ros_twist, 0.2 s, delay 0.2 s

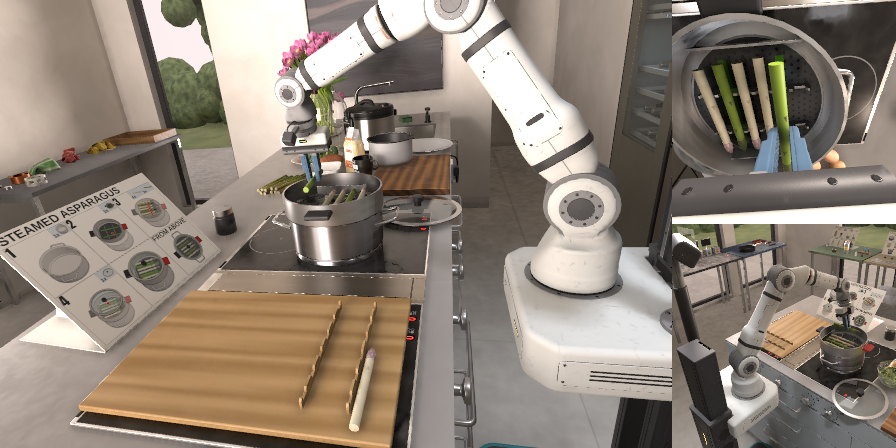R 611 -187 1122, 0 -23 -97, 100 2 -1, 12. Base. Camera 286 784 1419, 26 -88 -39, -97 -23 -11

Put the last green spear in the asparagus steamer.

twist: {linear: {x: -0.003, y: -0.001, z: -0.013}, angular: {x: 0.00, y: 0.00, z: 0.00}}
gripper: {position: 0.010}
cmd_vel: {linear: {x: 0.000, y: 0.000}, angular: {z: 0.00}}
